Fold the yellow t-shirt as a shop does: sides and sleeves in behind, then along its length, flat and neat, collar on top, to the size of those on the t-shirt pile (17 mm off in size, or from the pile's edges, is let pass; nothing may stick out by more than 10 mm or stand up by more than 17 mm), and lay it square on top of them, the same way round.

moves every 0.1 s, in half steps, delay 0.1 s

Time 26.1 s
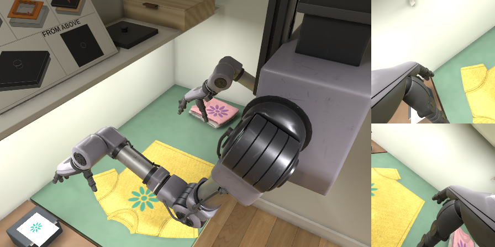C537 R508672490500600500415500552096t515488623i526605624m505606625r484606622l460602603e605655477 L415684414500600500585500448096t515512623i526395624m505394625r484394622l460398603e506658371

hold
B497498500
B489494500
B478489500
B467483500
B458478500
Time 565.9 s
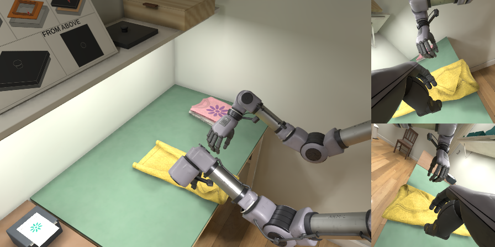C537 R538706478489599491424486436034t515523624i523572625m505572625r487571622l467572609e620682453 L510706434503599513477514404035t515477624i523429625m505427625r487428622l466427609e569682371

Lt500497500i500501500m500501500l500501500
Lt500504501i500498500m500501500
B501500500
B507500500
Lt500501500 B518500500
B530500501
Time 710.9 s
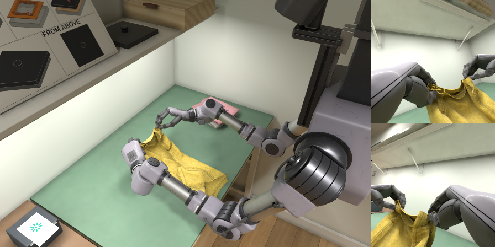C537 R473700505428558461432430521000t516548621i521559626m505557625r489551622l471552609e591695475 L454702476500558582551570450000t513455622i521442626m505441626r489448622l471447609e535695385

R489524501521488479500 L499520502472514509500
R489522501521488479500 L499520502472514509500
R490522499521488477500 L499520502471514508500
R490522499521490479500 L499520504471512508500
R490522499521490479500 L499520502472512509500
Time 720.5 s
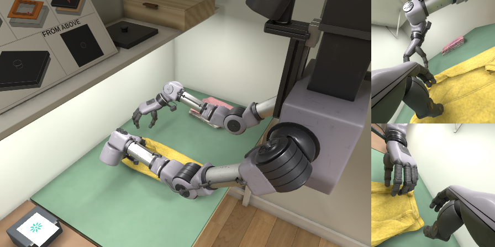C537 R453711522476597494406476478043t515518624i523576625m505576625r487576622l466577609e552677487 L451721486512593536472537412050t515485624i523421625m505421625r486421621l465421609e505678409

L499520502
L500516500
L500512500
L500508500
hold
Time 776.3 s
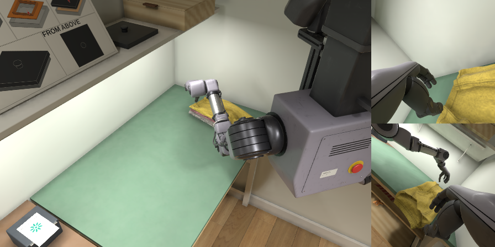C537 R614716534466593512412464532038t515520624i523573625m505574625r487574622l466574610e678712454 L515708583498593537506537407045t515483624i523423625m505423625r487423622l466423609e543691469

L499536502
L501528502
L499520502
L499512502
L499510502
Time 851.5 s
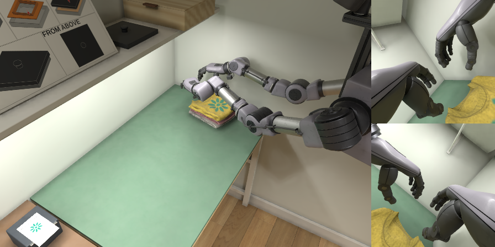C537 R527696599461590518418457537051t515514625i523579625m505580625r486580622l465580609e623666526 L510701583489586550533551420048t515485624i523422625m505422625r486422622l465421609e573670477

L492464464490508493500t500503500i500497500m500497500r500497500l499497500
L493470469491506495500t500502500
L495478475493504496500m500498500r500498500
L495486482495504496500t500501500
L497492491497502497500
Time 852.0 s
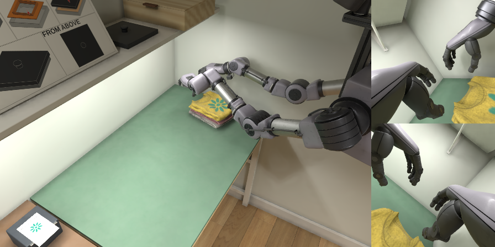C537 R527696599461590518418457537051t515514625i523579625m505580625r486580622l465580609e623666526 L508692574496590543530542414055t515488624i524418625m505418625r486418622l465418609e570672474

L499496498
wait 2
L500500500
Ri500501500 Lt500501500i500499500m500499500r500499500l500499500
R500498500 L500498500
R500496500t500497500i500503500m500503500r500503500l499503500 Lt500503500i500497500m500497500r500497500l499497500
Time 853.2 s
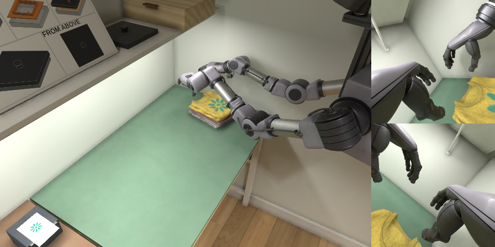C537 R528694599461590518418457538058t515510625i524583625m505584625r486584622l464584609e623666525 L508690573497591542530541414064t515492624i524414625m505414625r486414622l464414609e570672474

R500486500t500498500i500502500m500501500r500502500 L502490499t500502500i500498500m500498500r500498500l500500501
R500484500t500495500i500504500m500504500r500505500l499504499 L502490499t500505500i500496500m500495500r500495500l499496499
R502482501500502500500t500498500i500502500m500502500r500502500l500500501 L501492496t500502500i500499500m500498500r500498500l500498499
R502484499t500495500i500505500m500505500r500505500l500502500 L501492496t500505500i500495500m500495500r500495500l499495498
R501484498t500498500i500502500m500502500r500502500l500500501 L501492496t500502500i500498500m500498500r500498500l500498499
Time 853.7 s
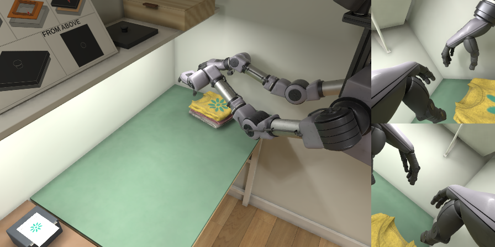C537 R528689599462590519418457539069t515505625i524589625m505589625r485590622l463588609e622666525 L509687572497591542530541414074t515498624i525409625m505408625r485408622l463409608e570672474

R500484500500502500500t500495500i500505500m500505500r500505500l499506498 L501492496t500505500i500495500m500496500r500495500l499497499
R502486501t500497500i500502500m500502500r500502500l499504498 L501492498t500502500i500498500m500498500r500498500
R502490499t500495500i500505500m500505500r500505500l499506498 L501494498t500505500i500495500m500495500r500495500l499497499
R501492498t500498500i500502500m500502500r500502500 L501494498t501502500i500498500m500498500r500498500
Rt501495500i500505500m500505500r500505500l499504499 Lt501505500i500495500m500495500r500495500l499496498
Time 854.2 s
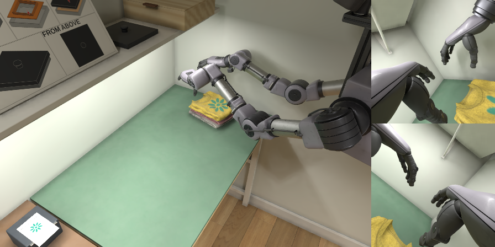C537 R528686599462591519419458540080t514499625i525594625m505594625r485594622l462593607e622666524 L509685571497591542530541414084t514503624i525404625m505404625r485403622l462405607e570673474

Rt501493499i500504501m500507500r499507500l499505498 Lt501506499i501495500m500493500r499493500l499494497
Rt501491498i501507500m500510500r499510500l499507497 Lt500507499i501494499m500492500r499493500l499494497
Rm500508500r499507500 Li500496499
Rt500496499i500505499 Lr500498500
hold
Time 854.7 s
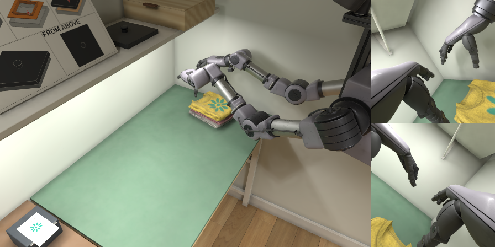C537 R528685599462591519419458540096t515490623i526603625m505605625r484605622l461600604e622665524 L509685571498591542530541414096t515512623i526398625m505394625r484395622l460399604e570673474

hold
hold
hold
hold
hold
hold
R500498500
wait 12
B497500500
B489499500
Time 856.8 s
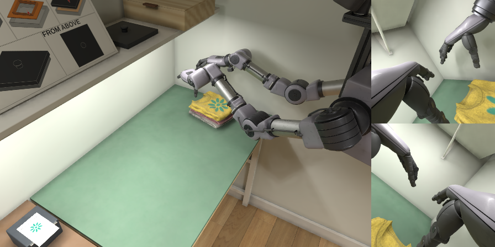C537 R528685599462591519419458540096t515488623i526604625m505606625r484606622l461601604e622665524 L509685571498591542530541414096t515512623i526397625m505394625r484394622l460398603e570673474

B477497500
B464495500
R505504497 B453494500
B445494500
B440493501
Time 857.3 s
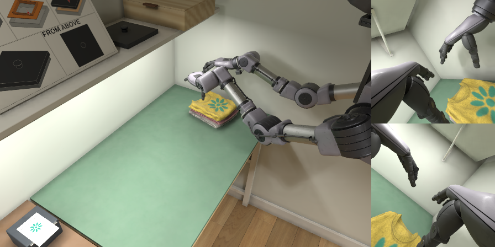C537 R539685589462591519419458540096t515488623i526604625m505606625r484606622l461601604e633665515 L520685562498591542530541414096t515512623i526397625m505394625r484394622l460398603e581673464

R500500500 B437493501
B437493500
B440493500
B448494500
B456495500
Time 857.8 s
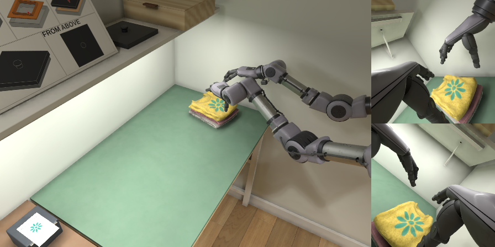C537 R564685567462591519419458540096t515488623i526604625m505606625r484606622l461601604e658665493 L545685539498591542530540414096t515512623i526397625m505394625r484394622l460398603e606673442

B467496500
B479497501
B492499500
hold
hold
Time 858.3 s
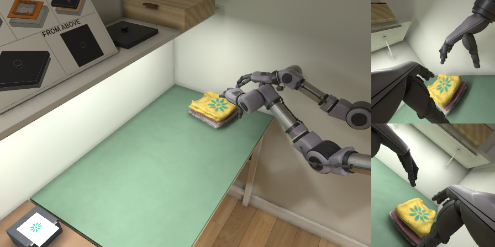C537 R576685556462591519419458540096t515488623i526604625m505606625r484606622l461601604e670665482 L557685528497591542530541414096t515512623i526397625m505394625r484394622l460398603e618673432

hold
hold
hold
hold
hold
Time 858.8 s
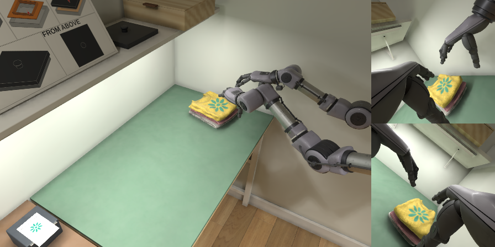C537 R576685557462591519419458540096t515488623i526604625m505606625r484606622l461601604e669665483 L556685529497591542530541414096t515512623i526397625m505394625r484394622l460398603e618673432

hold
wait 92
B503500500
B511501500
B523502500
B536504500
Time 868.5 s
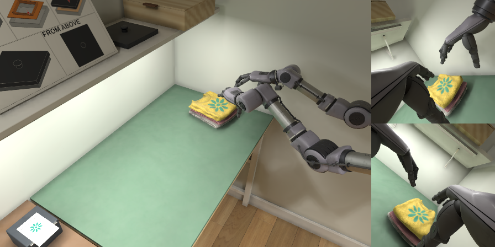C537 R574686558462591519419458540096t515488623i526604625m505606625r484606622l461601604e668665484 L555685531498591542530541414096t515512623i526397625m505394625r484394622l460398603e616673433

B547505500
B555505500
B561506500
B564506500
B562506500
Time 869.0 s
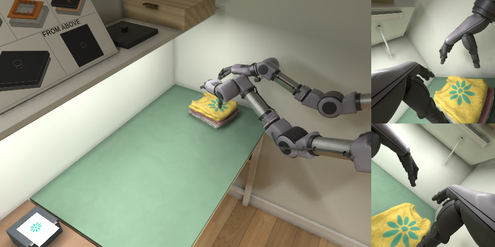C537 R553685578462591519419457540096t515488623i526604625m505606625r484606622l461601604e649665501 L534685550497591542530541414096t515512623i526397625m505394625r484394622l460398603e597673451

B560506500
B553506499
B546505499
B535503500
B522502500
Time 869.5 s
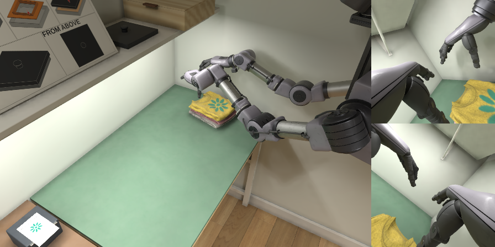C537 R531685598462590519419457540096t515488623i526604625m505606625r484606622l461601604e626665521 L512685570497591542530541414096t515512623i526397625m505394625r484394622l460398603e575673471

B509501500
hold
hold
hold
hold
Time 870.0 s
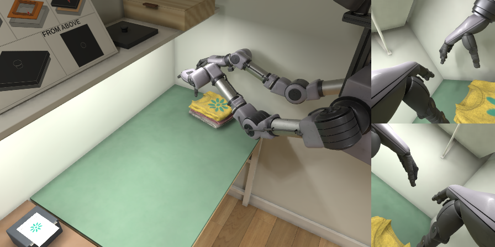C537 R529685600462591519419458540096t515488623i526604625m505606625r484606622l461601604e622665525 L509685572498591542530541414096t515512623i526397625m505394625r484394622l460398603e570673475

hold
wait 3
R500502500t500501501i500501500m500498500r500499500l500501500 L500502500t500499501i500498500m500501500r500501500l500501500
R502504501t500503501i500499500m500497500r500497500l500499500 L498506501t500497501i500501500m500503500r500503500l500502501
R504510499 L498510501501502502500i500501500
R507514498501502502500t500501500i500498500r500499500l500501500 L495514503503502503500i500502501m500501500r500500499l500499500
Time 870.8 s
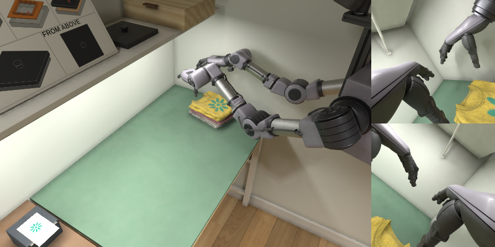C537 R529685600462591519419458540096t515488623i526604625m505605625r484605622l461601604e622666525 L509686572498591542530541414096t515511623i526397625m505395625r484395622l461399604e570673475

R509520497t500503501i500496501m500496500r500497500l500499501 L495520503505502504500t500496501i500503500m500503500r500503500l500502501
R511522497499504502500t500504501i500497501m500499500r500495500l501496502 L495526503505502504500i500503501m500501500r500506500l501503502
R513526500t500514503i499493502m500497500r501493500l501494503 L494528507507504504500t500487502i500507501m500503500r501507500l501506503
R511526499502502501500t499502500i500497500m500498500r500499500l500501500 L492528506507504504500t500499500i500501500r500501500l500501500
R511526497502504501500t499502499i500495499m500494500r500498500l500501500 L490530505507504506500t500497499i500504499m500505500r500502500l501502501
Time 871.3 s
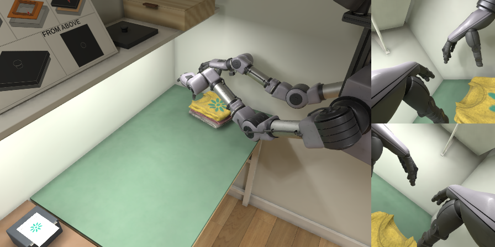C537 R531691599461590520420456542086t515498626i525597627m505601625r485598622l462596606e625672523 L507692574495588547526546415086t515501626i525403626m505399625r485402622l461404606e569674473

R511526497501504502500t500500499i499494499m500494500r500496500l500498501 L492530506507504506500t500500499i500505499m500508500r500504500l501504502
R511528497t500506499i499492499m500492500r501492500l501494503 L492528506507504504500t500494499i499509499m500510500r501509500l501505502
R513526498501502502500t500509500i500496500m500491500r501490500l502492503 L492528506507504504500t500492500i499510500m500511500r501510500l501506502
R511526497501504502500t500510500i500495500m500489500r501490500l502491503 L492526506507504504500t500490500i500505500m500511500r501511500l502507502
R511526497t500509500i499495500m500495500r500496500l502492502 L494526505505504504500t500490500i499505500m500505500r501509500l501504501
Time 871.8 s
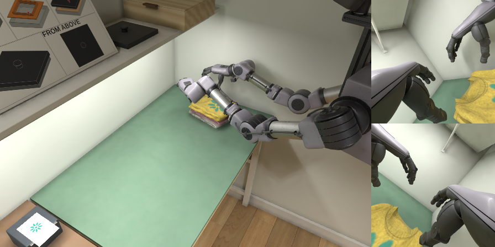C537 R534698599460589522422454543072t515503625i524589625m505592625r485591622l462593608e627676520 L505699575494585552521552417071t515497625i524412625m505410625r485410622l463410609e567674472

R509520498502502501500t500503500m500495500r500496500l502493501 L494522505505502504500t500497500i500505500m500505500r500505500l501505500
R506514500501502502500t500503500i500495500m500495500r500495500l501495500 L495518503503502503500t500497500m500505500r500504500l501504500
R504512499t500503500i500496500l501496500 L498512501502502501500t500497500i500504500r500503500
R502506499t500507500i500496500m500499500 L498506501502502501500i500503500l501503500
R502502501t500499500i500499500m500499500l500499500 L499502502t500498500
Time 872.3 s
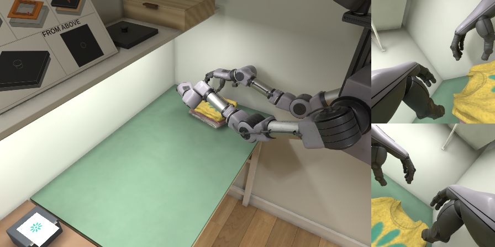C537 R536703598459588524424453544056t515511625i524582625m505582625r486582622l465582610e629680518 L504704576493583555517555419055t515489625i524419625m505419625r486419622l465418610e565673471

Rt500499500i500499500 Lt500492499i500505499m500503499
Rt500499500 Lt499500500i500501500m500501500
Lt499500500i500499500
Lt500503500
Lt500501500m500499500
L500502500
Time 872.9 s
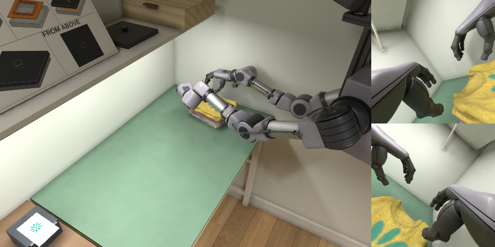C537 R537703598459588524424453544053t515513625i523580625m505581625r486581622l465581610e629680518 L504704577493583556517556419050t515486624i523421625m505421625r486420622l465420610e565673471

R500502500 L500504500
R500508500 L500508500
R500514500 L500514500
R501518498 L500518500
R499518498 L500520500
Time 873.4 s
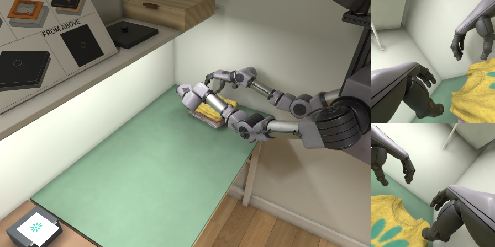C537 R537705598459588524424453544053t515513625i523580625m505581625r486581622l465581610e629680518 L504707577493583555517556419050t515486624i523421625m505420625r486420622l465420610e565673471

R498518499 L500520500
R500520500 L500522500
R500520500 L499522502
R500516500 L499520502
R500512500 L500514500
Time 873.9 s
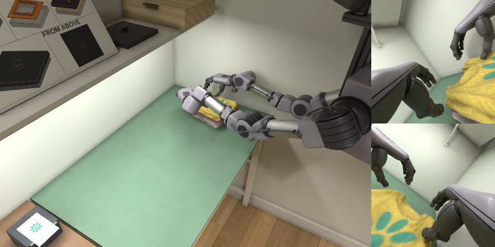C537 R536710598459588524424453544052t515513625i523580625m505581625r486581622l465581610e630681518 L504713577493583556517556419050t515486624i523421625m505420625r486420622l465420610e563672472

R500510500 L500510500
R500506500 L502506501
hold
L503500503
L505500504
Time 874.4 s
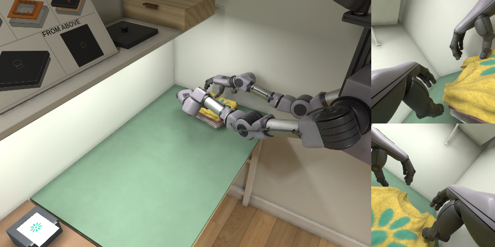C537 R536712598459588524424453544052t515513625i523580625m505581625r486581622l465581610e630681518 L504714577493583556517556419050t515486624i523421625m505420625r486420622l465420610e563671472

R502500501 L507500506
R501500502 L507500506
R503502503 L507500506
L507500506
L507500506
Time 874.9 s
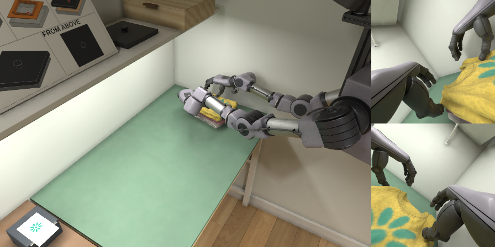C537 R537712599459588524424453544052t515513625i523580625m505581625r486581622l465581610e630681519 L506715579493583555517556419050t515486624i523421625m505420625r486420622l465420610e564670473

R501500502 L504500507
L505500506
L505500504
L504502501
hold
